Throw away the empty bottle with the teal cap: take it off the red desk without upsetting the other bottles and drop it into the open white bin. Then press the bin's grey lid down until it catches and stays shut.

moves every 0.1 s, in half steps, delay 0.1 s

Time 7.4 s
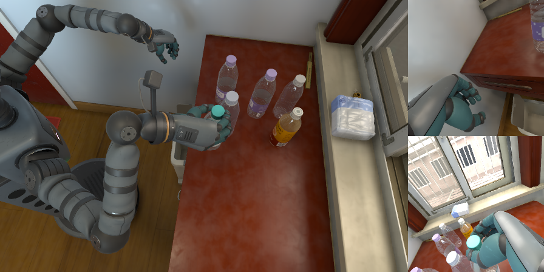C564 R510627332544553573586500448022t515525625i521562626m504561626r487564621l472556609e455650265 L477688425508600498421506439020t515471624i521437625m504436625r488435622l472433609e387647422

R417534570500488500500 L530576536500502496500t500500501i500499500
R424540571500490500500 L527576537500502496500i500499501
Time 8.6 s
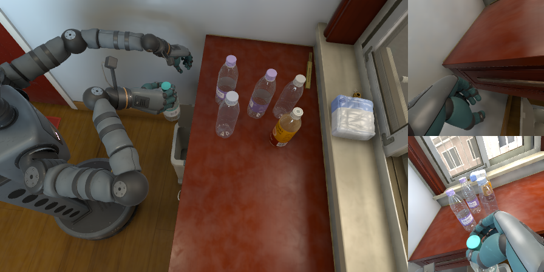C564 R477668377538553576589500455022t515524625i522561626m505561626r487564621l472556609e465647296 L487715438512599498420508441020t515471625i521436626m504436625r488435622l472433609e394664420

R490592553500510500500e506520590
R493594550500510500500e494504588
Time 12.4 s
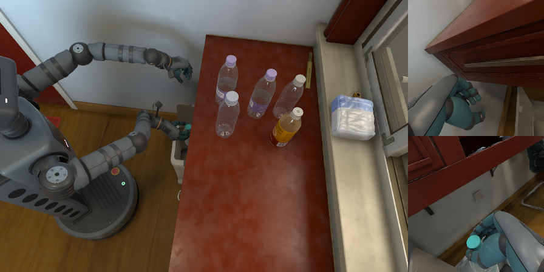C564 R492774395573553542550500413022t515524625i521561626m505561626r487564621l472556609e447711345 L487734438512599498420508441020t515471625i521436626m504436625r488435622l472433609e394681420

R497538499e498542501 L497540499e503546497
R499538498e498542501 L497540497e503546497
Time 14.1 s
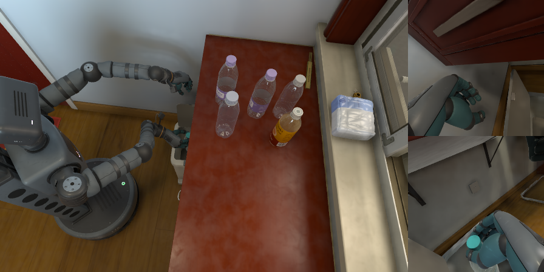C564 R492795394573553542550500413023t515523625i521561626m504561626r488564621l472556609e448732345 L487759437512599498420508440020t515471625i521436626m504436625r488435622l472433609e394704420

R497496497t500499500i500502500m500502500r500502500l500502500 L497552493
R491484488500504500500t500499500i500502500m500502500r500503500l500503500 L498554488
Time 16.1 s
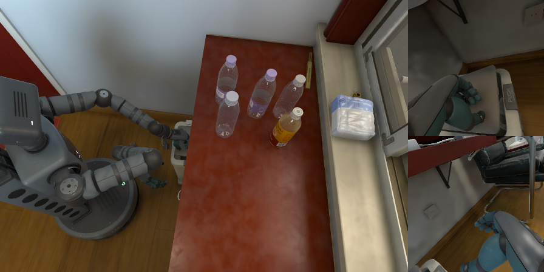C564 R463784341579558519523501403080t515499624i521594626m504594625r487595622l472595607e460719333 L485804381509597480407501464020t515471624i521436626m504436625r488435622l472433609e399733406

L498532494498504501500e494536479
L499526496e495528481
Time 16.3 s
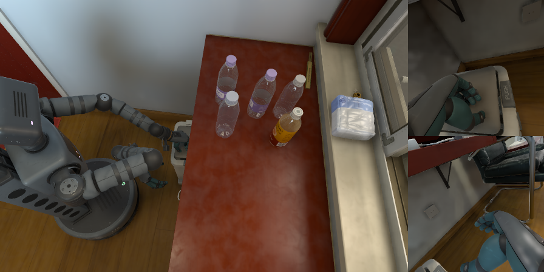C564 R463784341579558519523501403080t515499624i521594626m504594625r487595622l472595607e460719333 L485807380508597479406500465021t515471624i521436626m504436625r488435622l472433609e398737404

L497522499499502498500e499520485
L497512499t500499500e499512492
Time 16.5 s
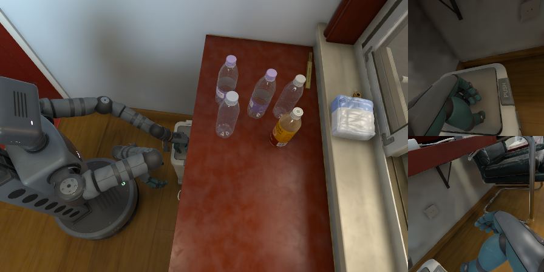C564 R463784341579558519523501403080t515499624i521594626m504594625r487595622l472595607e460719333 L485810380509597478406501466021t515472624i521436626m504436625r488436621l472433609e398739402

L498502501500500500500m500499500
hold
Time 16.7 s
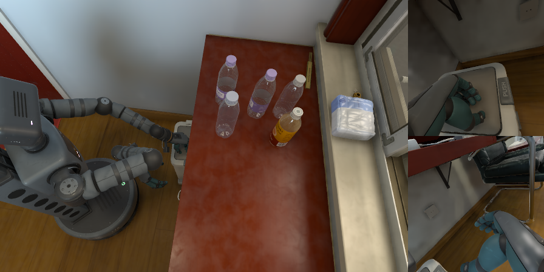C564 R463784341579558519523501403080t515499624i521594626m504594625r487595622l472595607e460719333 L485810380509597478406501466020t515471624i521436626m504437625r488436621l472433609e398739402

hold
L496502500r500498501
Lm500498501
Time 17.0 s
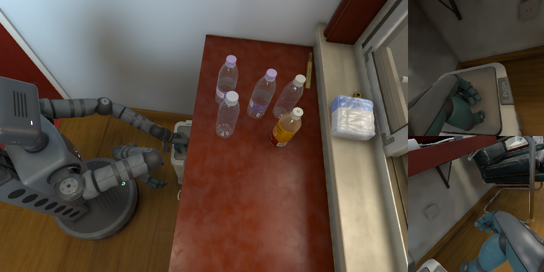C564 R463784341579558519523501403080t515499624i521594626m504594625r487595622l472595607e460719333 L485810380509597479406501466020t515471624i521436626m504436625r488436621l472433609e398739402

R498500501
Lr499497501
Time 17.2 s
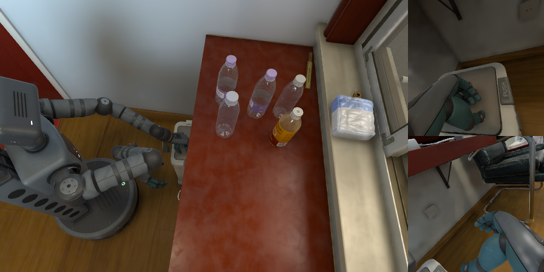C564 R463785341579558519523501403080t515499624i521594626m504594625r487595622l472595607e460719333 L485810380509597479406501466020t515471624i521436626m504436625r488436621l472433609e398739402

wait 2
L496484500498500501500t500505500i500495500m499492501r500491501l500495500e496500508
L496464501t500511500i500489500m499486500r500487500l500489500e494498517
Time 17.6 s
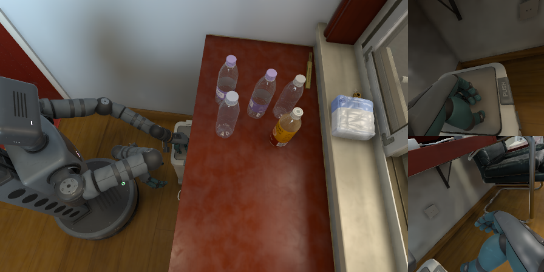C564 R463785341579558519523501403080t515499624i521594626m504594625r487595622l472595607e460719333 L485810380508597479406501466020t515471624i521436626m504435625r487435622l472433609e398739403

L497440510t500516500i500484500m500484500r500483499l501488500e492484529
L494426519t500518500i500483500m500485500r500484499l500483500
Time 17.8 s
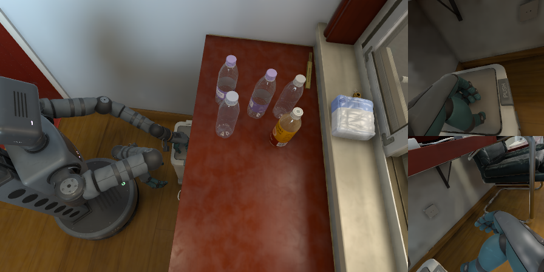C564 R463785341579558519523501403080t515499624i521594626m504594625r487595622l472595607e460719334 L485805380508597478406500466036t515478625i521428626m503426626r487426622l472425609e397738406

L492422531t500515500i500486500m501488500r500487500l501488500
L489426540
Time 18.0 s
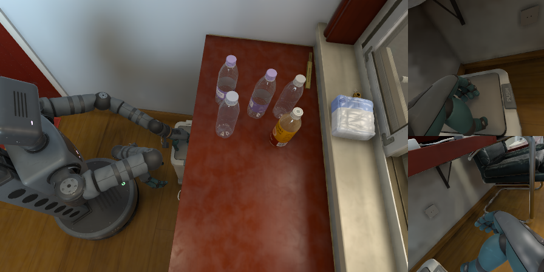C564 R463784341579558519523501403080t515499624i521594626m504594625r487595622l472595607e460719334 L484797383509597478406501466058t515489625i521417626m504416626r487415621l472414610e395734411

L488432547l500497499
L487440545
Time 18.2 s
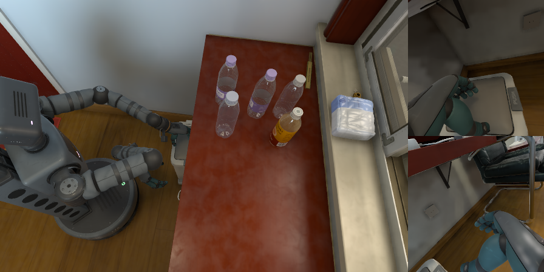C564 R463785341579558519523501403080t515499624i521594626m504594625r487595622l472595607e460719334 L483789387509597478406501466068t515495625i521412626m504411626r487410622l473411609e393729416

L489456534
L493472522
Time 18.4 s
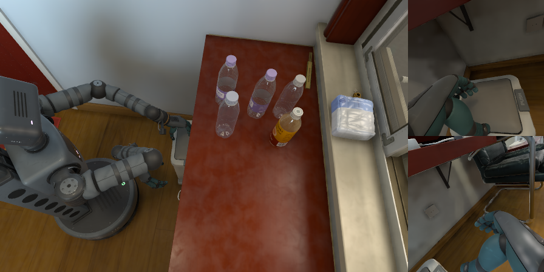C564 R463785341579558519523500403080t515499624i521594626m504594625r487595622l472595607e460719334 L482783392509597478406501466069t515496625i521411626m504411626r487410622l473410609e392727419

L495486510
hold
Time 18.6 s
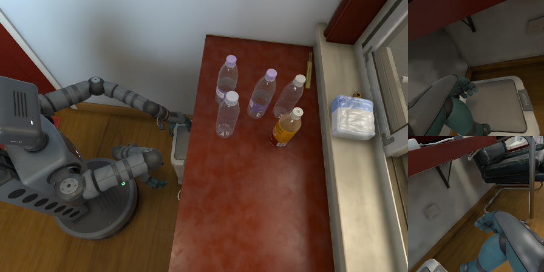C564 R463785341579558519523500403080t515499624i521594626m504594625r487595622l472595607e460719334 L482781394508597478406500466069t515496625i521411626m504411626r487410622l473410609e391726420

hold
L500500500
hold
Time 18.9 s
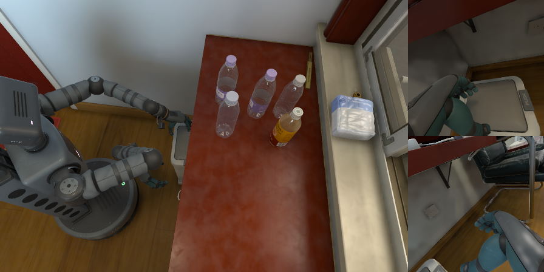C564 R463785341579558519523500403080t515499624i521594626m504594625r487595622l472595607e460719334 L482780394508597478406500466069t515496625i521411626m504411626r487410622l473410609e391726420

hold
hold
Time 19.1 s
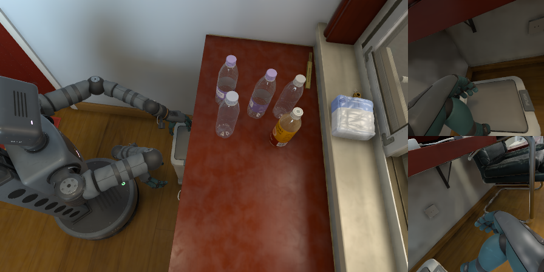C564 R463785341579558519523500403080t515499624i521594626m504594625r487595622l472595607e460719334 L482780394508597478406500466069t515496625i521411626m504411626r487410622l473410609e391726420

hold
hold
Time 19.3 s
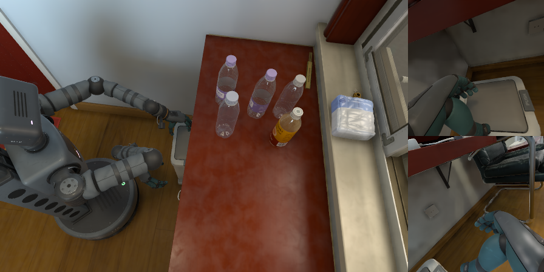C564 R463785341579558519523500403080t515499624i521594626m504594625r487595622l472595607e460719334 L482780394508597478406500466069t515496625i521411626m504411626r487410622l473410609e391726420

hold
hold
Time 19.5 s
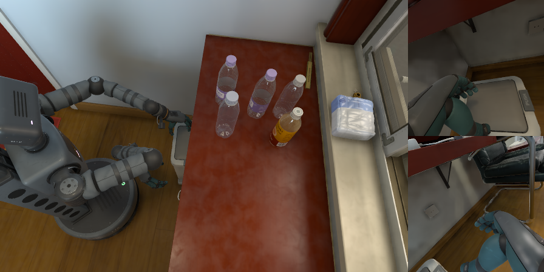C564 R463785341579558519523500403080t515499624i521594626m504594625r487595622l472595607e460719334 L482781394508597478406500466069t515496625i521411626m504411626r487410622l473410609e391726420

hold
hold
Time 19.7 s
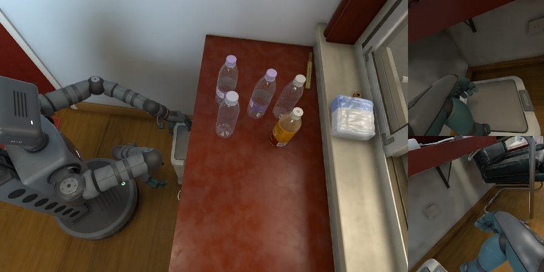C564 R463785341579558519523500403080t515499624i521594626m504594625r487595622l472595607e460719334 L482781394508597478406500466069t515496625i521411626m504411626r487410622l473410609e391726420

done
